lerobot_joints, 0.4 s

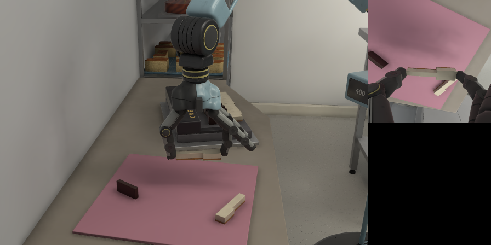R joints 38 44 48 106 -41 50 -132, 699 -28 121, -1 1 -100, -95 30 2, 105, tips 0 -61 177, 30 126 156, 0 67 178, -30 126 155. Torso joints 490. Base. Camera 1117 880 610, -36 -85 -39, -92 39 0
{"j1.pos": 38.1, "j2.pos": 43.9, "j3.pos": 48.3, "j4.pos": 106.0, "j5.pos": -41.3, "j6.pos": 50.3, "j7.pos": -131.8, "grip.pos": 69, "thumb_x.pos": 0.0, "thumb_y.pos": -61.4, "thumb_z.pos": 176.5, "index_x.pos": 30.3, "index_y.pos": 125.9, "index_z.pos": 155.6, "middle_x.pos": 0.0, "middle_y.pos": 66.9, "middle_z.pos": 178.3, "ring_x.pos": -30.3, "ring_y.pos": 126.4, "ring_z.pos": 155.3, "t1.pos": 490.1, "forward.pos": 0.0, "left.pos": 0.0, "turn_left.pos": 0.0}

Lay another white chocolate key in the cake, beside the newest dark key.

{"j1.pos": 52.0, "j2.pos": 39.2, "j3.pos": 51.0, "j4.pos": 116.1, "j5.pos": -41.9, "j6.pos": 46.2, "j7.pos": -139.5, "grip.pos": 59, "thumb_x.pos": 0.0, "thumb_y.pos": -55.1, "thumb_z.pos": 176.7, "index_x.pos": 30.3, "index_y.pos": 126.0, "index_z.pos": 155.5, "middle_x.pos": 0.0, "middle_y.pos": 57.3, "middle_z.pos": 178.8, "ring_x.pos": -30.3, "ring_y.pos": 126.4, "ring_z.pos": 155.2, "t1.pos": 490.0, "forward.pos": 0.0, "left.pos": 0.0, "turn_left.pos": 0.0}
